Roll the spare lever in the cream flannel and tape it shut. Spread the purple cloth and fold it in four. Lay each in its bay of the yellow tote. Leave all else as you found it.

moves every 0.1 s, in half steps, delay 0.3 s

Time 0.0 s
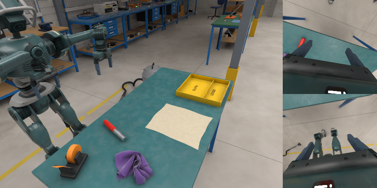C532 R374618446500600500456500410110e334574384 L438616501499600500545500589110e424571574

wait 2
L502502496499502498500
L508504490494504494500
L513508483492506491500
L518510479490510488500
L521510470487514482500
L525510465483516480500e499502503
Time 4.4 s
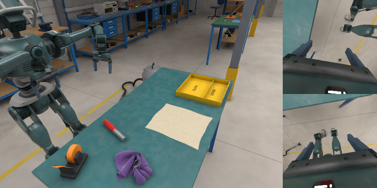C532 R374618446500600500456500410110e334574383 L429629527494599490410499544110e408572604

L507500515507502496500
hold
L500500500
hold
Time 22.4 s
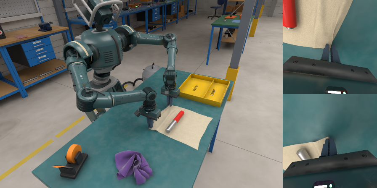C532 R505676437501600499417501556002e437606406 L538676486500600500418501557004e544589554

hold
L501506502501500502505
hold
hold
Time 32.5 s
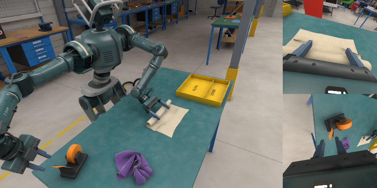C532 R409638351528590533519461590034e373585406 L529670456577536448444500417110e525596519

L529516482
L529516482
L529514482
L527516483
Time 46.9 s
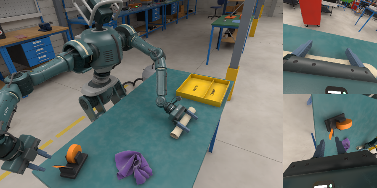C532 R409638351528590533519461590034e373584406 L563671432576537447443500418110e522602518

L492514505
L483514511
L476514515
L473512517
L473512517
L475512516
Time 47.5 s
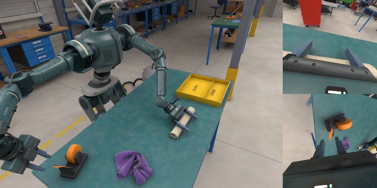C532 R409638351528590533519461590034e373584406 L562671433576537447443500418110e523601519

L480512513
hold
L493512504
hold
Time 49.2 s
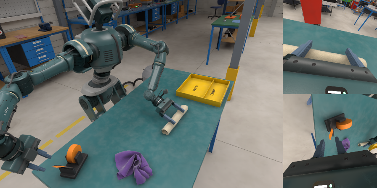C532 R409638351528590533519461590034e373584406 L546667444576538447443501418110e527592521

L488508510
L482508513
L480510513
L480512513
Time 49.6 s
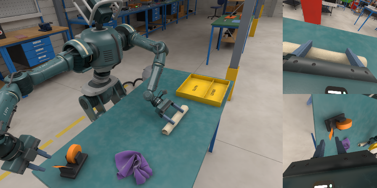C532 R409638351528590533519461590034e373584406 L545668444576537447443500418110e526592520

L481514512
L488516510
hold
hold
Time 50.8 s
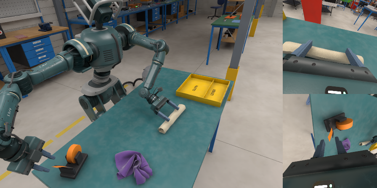C532 R412642353528590533519461590034e372583406 L538663449576538447443501418110e527588521

R506518506 L474474519
R506516506e500502500 L476478515e499480498
R505514504e500508500 L483482511
L490492506
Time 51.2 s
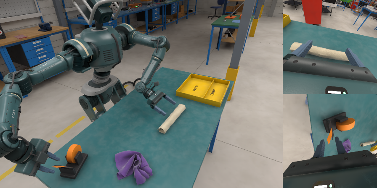C532 R414646355528590533520461590034e372583406 L533657453576538447443501418110e528583522

hold
hold
R500500500500498500495
hold
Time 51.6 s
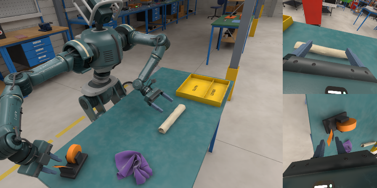C532 R414648356528590533520461590034e371584406 L530654455576538447443501418110e528581521

R500500500500500500495 L500500500
hold
R500500500500500500495
hold
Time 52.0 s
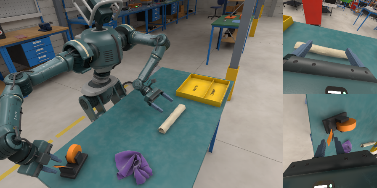C532 R414648356528590533519461590026e372584406 L530654455576538447443501418110e528581521

R500502500500500500495
hold
R500500500500500500495
hold
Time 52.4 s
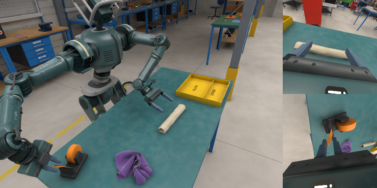C532 R414648356528590533519461590016e372584406 L530654455576538447443501418110e528581521

R500500500500500500497
hold
R500500500500500500497
hold
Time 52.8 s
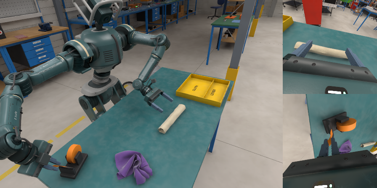C532 R414648356528590533519461590005e372584406 L531654455576538447443501418110e528581521

hold
hold
R500492507
R501482513500500500505
R502470515
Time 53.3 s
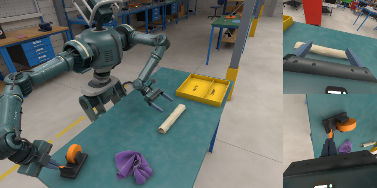C532 R414648356528590533519461590002e372584406 L531654455576538447443501418110e528581521

R502456511
R503442505 L499494503
R503440501 L501484506501500502500
R508452502499498498500 L503462512503500505500
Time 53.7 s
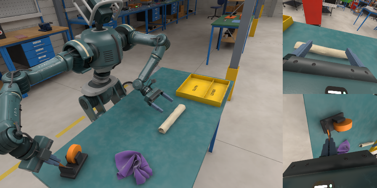C532 R415643358528590533519461590002e368582408 L530654454576538447443501418110e528581521

R515466509499496498500 L503440519504500507500e514442526
R524480520497492499500 L506422529506500510500e520426544
R534494531496490498500 L508418535507500512495e522422557
R550498546495486496500 L512430542509500514500e524432568
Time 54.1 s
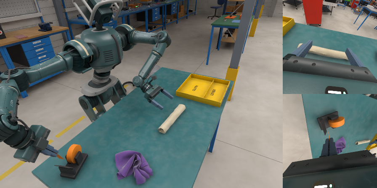C532 R417632359528590532517462591002e367581409 L531646457575541448443501418110e530574525

R562500558493484497500 L513452546512500516500e520444570
R577500570491480496500 L517472550513500518495e520460570
R584500577490478495500 L520490554513500520500e519470571
R588498580490476495500 L521496556513500520495
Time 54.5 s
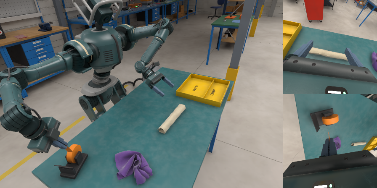C532 R427631369526591531508466594002e365580410 L533632466570552451443501418105e535559539

R589500581492476495500 L519496557514500519500
R588500580492476495500 L518496555514498519495
R586500581491476496500 L518496555513498520500
R587500582491476496500 L519496557513500520495e499480574
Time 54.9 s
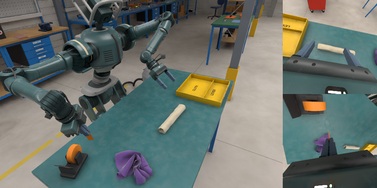C532 R445631386524593529490473596002e367581409 L537630478561566457442501418095e539554555

R587500582492476495500 L518496559514500519500
R588498580492476495500 L514496560514500519495
R589498581491476496500e586520472 L510496562514500519500
R587500582492476498500e591514476 L508496566514500519495
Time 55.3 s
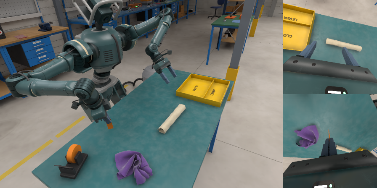C532 R464631404521594526472480594002e378585403 L541629490551579465442500418085e539550571

R587500582492476498500 L508496568514500519500e493510575
R586500581493476497500 L506496570513500520495
R589500581492476495500 L507496571514500519500e490524575
R588500580491476496500 L508496568514500519495e488524564
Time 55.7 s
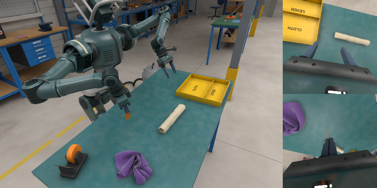C532 R483631421518595524456486589002e399589398 L543628504538588473442500418075e538550587

R586500581492476498500 L508496568514498519500e486524561
R584504577493476497500 L508496568514500519495e487534558
R581514577493474497500 L507498571516500521500e487538555
R575534571492474498500 L509500575516500521495
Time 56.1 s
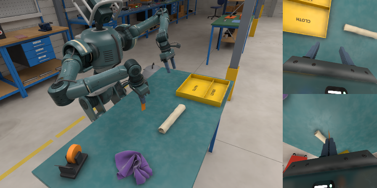C532 R502631439516596521440492580002e424592399 L544627519525595482442500418065e535556602

R567552562492474498500 L511502571516500521500
R552572550493476497500 L512506564514500519495
R538580535495480496500 L510508553512500516500
R523574521496486498500 L506510536509500511495
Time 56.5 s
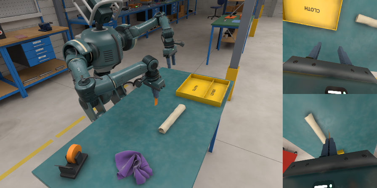C532 R518638455513597519426497567002e446594408 L546627535509599493442500418055e532563613

R512560511497492499500 L504510518506500506500
R505534504 L503506508502498503495
hold
L500500500500500500495
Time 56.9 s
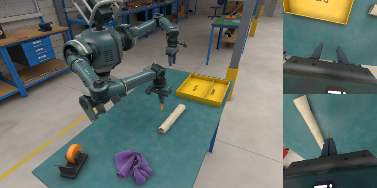C532 R524653460512598517419500558002e452601413 L548629543500600500442500419045e530566616

hold
hold
R500500500
R500502500497500495500
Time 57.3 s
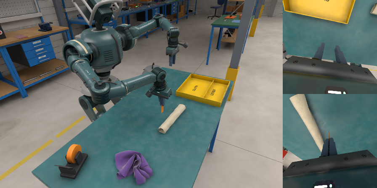C532 R524654460512598517419500558002e452602413 L548629543500600500442500418035e530566616

R498506501490500485500
R497510502481500474500 L500500500500500500497
R497512502476500465500 L498500501500500500497
R497512502474500462500
R497512502471498461500 L500500500
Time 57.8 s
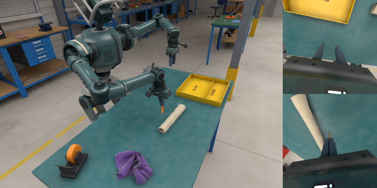C532 R524655460520597512419509558002e449602412 L548629543500600500442500418033e530566616

R497514502470498460500
R497516502473500460500
R500516500476500465500
R503518498480500472500
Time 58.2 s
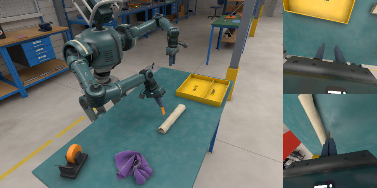C532 R523658461546588493426543552002e445605410 L548629543500600500442500418032e530566616

R508520495486500481500
R512518493492500491500
R515514490
R518508487499500498500e506494501
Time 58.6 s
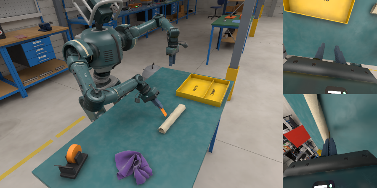C532 R523662461565573480439567543002e443612412 L548629543500600500442500418032e530566616

R518502487
R518496487501500502500
R516494488504500507500
R516494488509500514500
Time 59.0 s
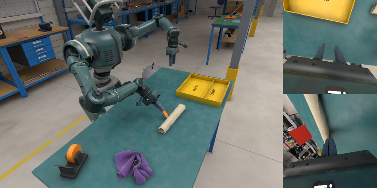C532 R526665458567570478441569542002e444611412 L548629543500600500442500418032e530566616

R516494488514500519500
R518494487520500528500
R518498487524500535500
R517500489525500536500
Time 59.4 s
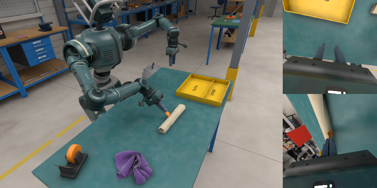C532 R530664456562576481436563545002e446608411 L548629543500600500442500418032e530566616

R515502490528502537500
R516504488529502539500
R516506488528500537500
R515510490523500533500
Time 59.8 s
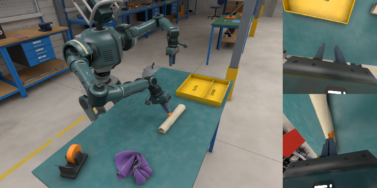C532 R534663453541591496424537553002e451603413 L548629543500600500442500418032e530566616

R514512491518500524500
R512514493510500515500
R507512493504500507500
hold
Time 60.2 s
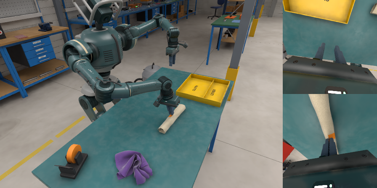C532 R537665451517598514419506558002e458603419 L548629543500600500442500418032e530566616

hold
hold
hold
hold
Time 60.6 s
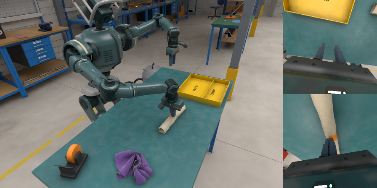C532 R539666450512598517418500558002e460603420 L548629543500600500442500418032e530566616

R500502500
R500504500
R500506500
R500506500
R500506500
R500506500
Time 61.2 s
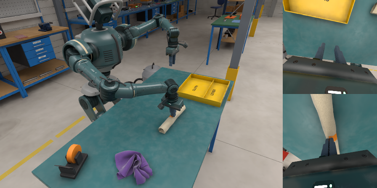C532 R539667450512598517419500558002e460603421 L548629543500600500442500418032e530566616

R498506501
hold
R499506498
hold
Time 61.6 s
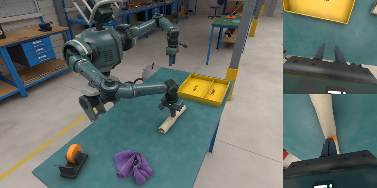C532 R539667450512598517419500558002e460604421 L548629543500600500442500418032e530566616

R500506500
hold
hold
R501506497500500500510
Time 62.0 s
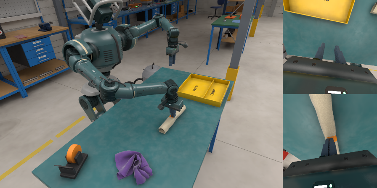C532 R539668450512598517419500558002e460604421 L548629543500600500442500418032e530566616

R504506495500500500514
R506506494
R508506495501500502514
R508506495
R507504493500500500506
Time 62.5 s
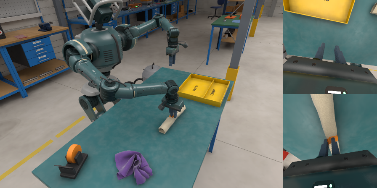C532 R540668449512598517418500558016e460604421 L548629543500600500442500418032e530566616

R506504494
R505506497
hold
R502504496
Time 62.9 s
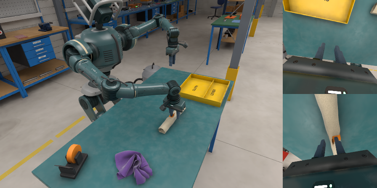C532 R541668448512598518419499558030e462604422 L548629543500600500442500418032e530566616

hold
hold
hold
R500506500
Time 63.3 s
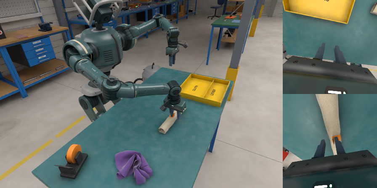C532 R542668448512598518419499558030e462604423 L548629543500600500442500418032e530566616

R502502499
R502494499497500499500
R507490496
R510492494
R514496491
R512502490
R511502491
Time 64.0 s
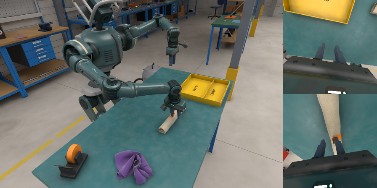C532 R542666447512598517419500558030e463603423 L548629543500600500442500418032e530566616

R507500496
R501488502500500500504
R495472503
R486464509498500497510
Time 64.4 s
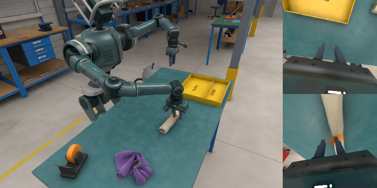C532 R545667445512598517419500558030e464603425 L548629543500600500442500418032e530566616

R477468517494500494500
R468480525491500489508
R461492529490500485500
R457504529489500483500
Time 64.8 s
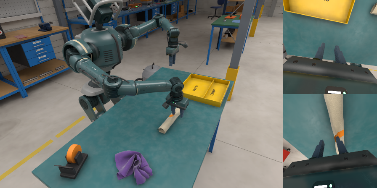C532 R543661447514598515419502558042e462600421 L548629543500600500442500418032e530566616

R455514530488500484500
R468512525491498486500
R485506514
R497502502500500500500
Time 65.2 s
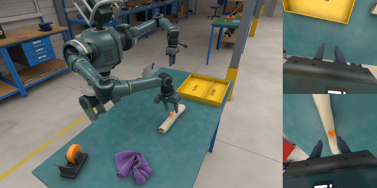C532 R534660453525597507420516557050e453600414 L548629543500600500442500418032e530566616

hold
hold
R488502510498500497500
R476508518495500492500
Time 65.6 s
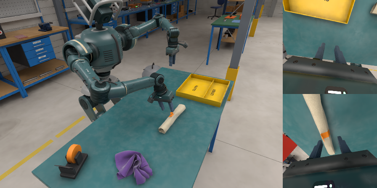C532 R531661455529596505420521557050e452600413 L548629543500600500442500418032e530566616

R475514516493500488500
R483520511493500488500
R493526504492500491500
R500530500494500494500
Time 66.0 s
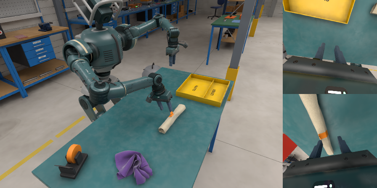C532 R528662457533595502421526556050e449602412 L548629543500600500442500418032e530566616

R512520493
R519510486
R521504484501500502500
R522500486503500505500
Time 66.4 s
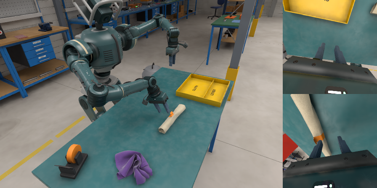C532 R527668458538592498423533555050e449605412 L548629543500600500442500418032e530566616

R520500487506500506500
R517502489507500507500
R512506490504500507500
R511508491502500503497
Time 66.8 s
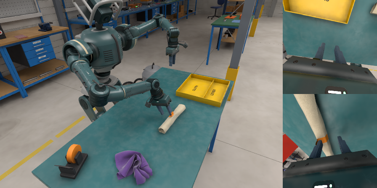C532 R532668455536593499422530555050e451604413 L548629543500600500442500418032e530566616

R509512492501500502500
R507514493501500502496
R505518497
R502524499501500502496
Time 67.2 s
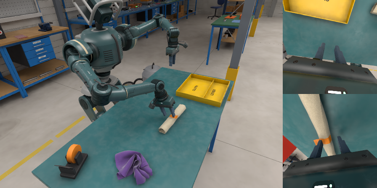C532 R535669453533594502421526556047e452604415 L548629543500600500442500418032e530566616

R499522498
R502506496
hold
hold
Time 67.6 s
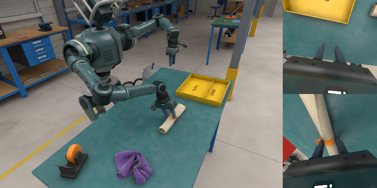C532 R536672452533594502421526556040e453606415 L548629543500600500442500418032e530566616

R500500500500500500484
hold
hold
hold
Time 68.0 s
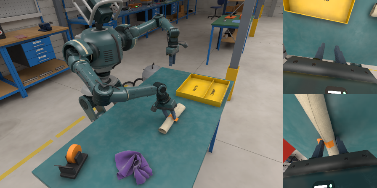C532 R536673451532595503421526556035e453606415 L548629543500600500442500418032e530566616

R500500500
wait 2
R500498500496500498500 L500506474495478503503
R500494500494500494500 L500514443491456508508
R502492499495500492500 L501520419488438515500
R501490497493500488500 L502522405486428518504
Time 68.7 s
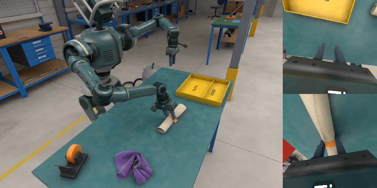C532 R536673451533594502421526556033e453606415 L548629543499600499444499417032e531565615

R499490498490500488500 L503524399485422521500
R500490500491500486500 L502528397487424525504
R501490502490500485500 L503534392488428526500e529504418
R500490500488500484500 L506540390491434527503
